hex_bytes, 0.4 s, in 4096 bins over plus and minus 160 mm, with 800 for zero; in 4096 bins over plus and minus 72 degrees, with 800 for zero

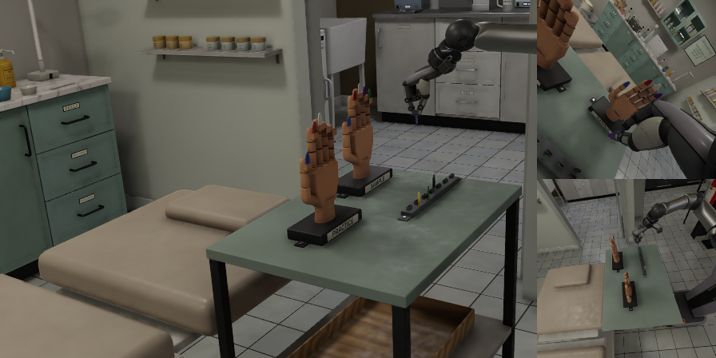R 312 397 1611, -3 100 1, -82 -3 58, 0, tips 13 35 104, 15 45 105, 6 37 54, -8 34 49. Base. Camera 1468, -3 31 95, 100 8 0

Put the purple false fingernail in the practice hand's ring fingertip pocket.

C0296F6277E27F8863FFF800800800800800800800800800800800800800800800
